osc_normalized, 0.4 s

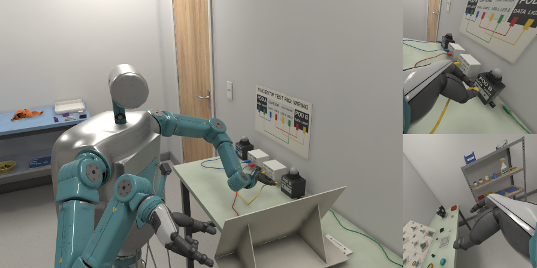R 483 -402 388, 89 19 -42, 21 -98 0, 57, tips 15 -2 124, 15 96 126, 6 44 74. L 525 434 94, 81 35 -47, 40 -91 2, 0, tips 15 -37 123, 16 -58 125, 7 -45 62. Base. Camera 663 -953 849, -30 89 -35, 95 30 -4

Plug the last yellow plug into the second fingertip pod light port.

[0.000, 0.000, 0.000, 0.000, 0.000, 0.000, -0.18, 0.000, 0.000, 0.000, 0.000, 0.000, 0.000, 0.000, 0.000, 0.000, 0.146, 0.061, -0.183, -0.021, 0.068, 0.345, 1.00, 0.000, 0.000, 0.000, 0.000, 0.000, 0.000, 0.000, 0.000, 0.000, 0.000, 0.000, 0.000]
